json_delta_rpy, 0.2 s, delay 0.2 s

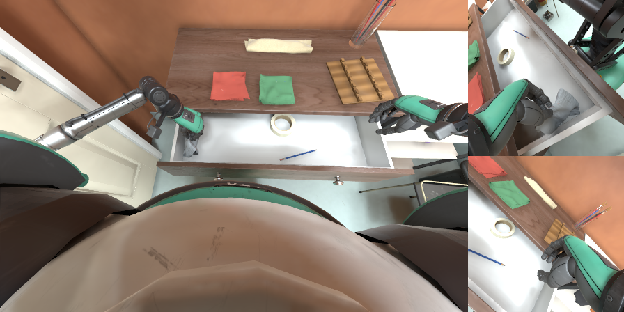R 374 -393 231, 5 2 -100, 96 28 5, 22, tips 15 28 124, 21 65 125, 4 65 125, -12 66 122, -27 68 109. L 341 202 109, -2 33 -94, -4 94 33, 0, tips 15 -39 124, 21 -54 125, 4 -52 125, -13 -47 122, -28 -50 109. Base. Head 6 66. Camera 93 6 642, 33 4 -94, 10 -100 -1

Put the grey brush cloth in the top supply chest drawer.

{"right": {"grip": 0.24}, "left": {"position": {"x": 0.7, "y": -10.3, "z": -8.2}}}
